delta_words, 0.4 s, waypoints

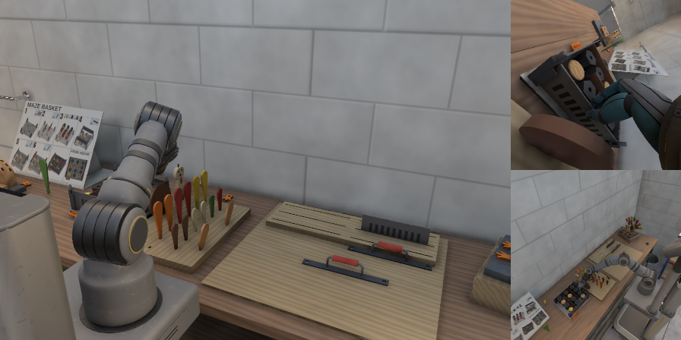R -347 576 1214, 6 97 24, -89 -6 46, 0, tips 12 34 104, 18 45 105, 4 46 105. Base. Camera 657, 0 38 93, 100 -1 0

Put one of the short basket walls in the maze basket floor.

R down 3 tipaway 0 open 5t500497500i500503500m500504500 B500500500
